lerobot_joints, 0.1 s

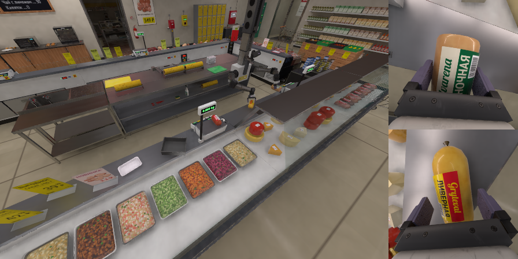R joints 98 46 -114 113 -122 73 137, 550 -243 77, 45 -18 -88, -80 -51 -31, 94. L joints 89 50 -82 105 -112 84 61, 590 257 191, 44 4 -90, 9 -100 0, 80. Torso joints 351. Base. Camera 1598 -1945 1257, -60 37 -71, 53 85 0
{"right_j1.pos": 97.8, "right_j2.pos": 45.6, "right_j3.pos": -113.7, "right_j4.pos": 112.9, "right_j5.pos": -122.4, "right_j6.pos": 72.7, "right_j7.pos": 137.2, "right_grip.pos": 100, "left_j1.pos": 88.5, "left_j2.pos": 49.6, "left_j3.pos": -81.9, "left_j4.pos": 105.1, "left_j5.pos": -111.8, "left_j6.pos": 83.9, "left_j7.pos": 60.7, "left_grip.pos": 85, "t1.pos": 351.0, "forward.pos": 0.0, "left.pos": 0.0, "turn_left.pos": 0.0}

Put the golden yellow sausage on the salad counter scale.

{"right_j1.pos": 95.7, "right_j2.pos": 44.6, "right_j3.pos": -114.8, "right_j4.pos": 109.5, "right_j5.pos": -124.2, "right_j6.pos": 69.8, "right_j7.pos": 136.9, "right_grip.pos": 100, "left_j1.pos": 88.7, "left_j2.pos": 49.5, "left_j3.pos": -81.8, "left_j4.pos": 105.0, "left_j5.pos": -111.6, "left_j6.pos": 84.0, "left_j7.pos": 60.5, "left_grip.pos": 74, "t1.pos": 351.4, "forward.pos": 0.0, "left.pos": -0.1, "turn_left.pos": 0.0}
